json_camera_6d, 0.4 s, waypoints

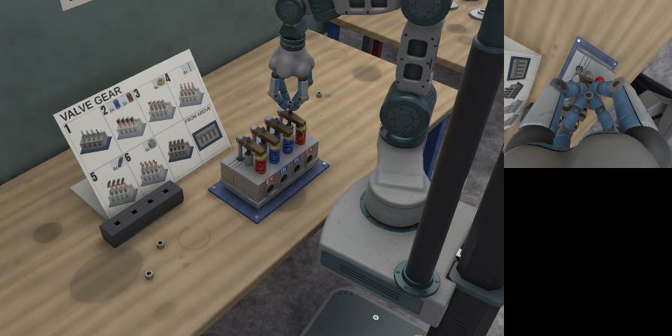R 97 -171 1367, 1 74 67, 53 56 -63, 13, tips 0 -15 157, 17 0 157, 0 17 158, -15 0 157. Base. Camera 996, -1 -75 -67
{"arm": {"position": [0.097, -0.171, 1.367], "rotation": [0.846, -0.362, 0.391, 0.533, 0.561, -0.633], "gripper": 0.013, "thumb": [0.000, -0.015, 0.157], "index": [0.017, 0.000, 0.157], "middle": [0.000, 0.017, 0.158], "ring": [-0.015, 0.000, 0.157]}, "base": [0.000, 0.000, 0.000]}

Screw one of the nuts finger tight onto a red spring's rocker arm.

{"arm": {"position": [0.097, -0.166, 1.371], "rotation": [0.854, -0.351, 0.385, 0.521, 0.562, -0.643], "gripper": 0.000, "thumb": [0.000, -0.007, 0.153], "index": [0.005, 0.000, 0.152], "middle": [0.000, 0.004, 0.151], "ring": [-0.003, 0.000, 0.151]}, "base": [0.000, 0.000, -0.001]}
